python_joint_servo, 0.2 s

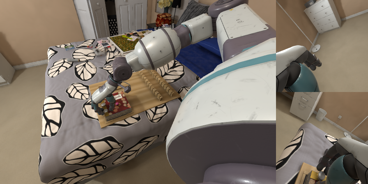R joints -20 98 28 126 81 -31 -5, 548 -332 771, -1 -1 -100, 68 73 -2, 26, tips 21 35 154, 34 81 155, 9 81 154. L joints 90 44 -23 105 49 -104 27, 788 338 1074, 0 0 -100, -100 0 0, 119, tips 22 14 152, 30 -130 154, 6 -130 154. Torso joints 350. Base. Head -60 45. Camera 201 -70 1302, 35 -61 -71, -87 -50 0
right.servo_j([-0.355, 1.716, 0.482, 2.203, 1.420, -0.534, -0.084])
right.gripper.move(0.026)
right.move_thumb(0.021, 0.035, 0.154)
right.move_index(0.034, 0.081, 0.155)
right.move_middle(0.009, 0.081, 0.154)
left.servo_j([1.574, 0.766, -0.396, 1.824, 0.856, -1.811, 0.474])
left.gripper.move(0.119)
left.move_thumb(0.022, 0.014, 0.152)
left.move_index(0.030, -0.130, 0.154)
left.move_middle(0.006, -0.130, 0.154)
torso.move(0.350)
base.move(0.000, 0.000, 0.000)
head.move(-1.048, 0.784)

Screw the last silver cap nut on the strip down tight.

right.servo_j([-0.373, 1.756, 0.508, 2.138, 1.778, -0.563, -0.565])
left.servo_j([1.583, 0.765, -0.396, 1.823, 0.858, -1.816, 0.474])
torso.move(0.347)
head.move(-1.046, 0.785)
